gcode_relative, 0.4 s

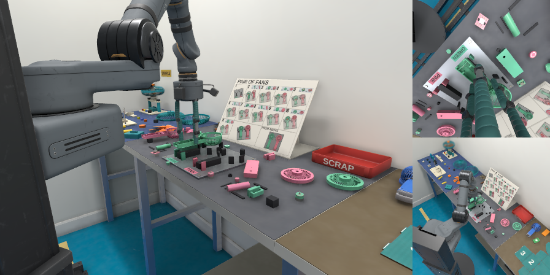R 549 -17 70, -1 0 -100, 51 86 -1, 52. Base. Camera -261 -440 319, 88 39 -26, 40 -92 -3

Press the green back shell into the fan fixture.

G91 G1 X0.1 Y0.1 Z-7.4 A-0.1 B0.1 C0.0 S48.1
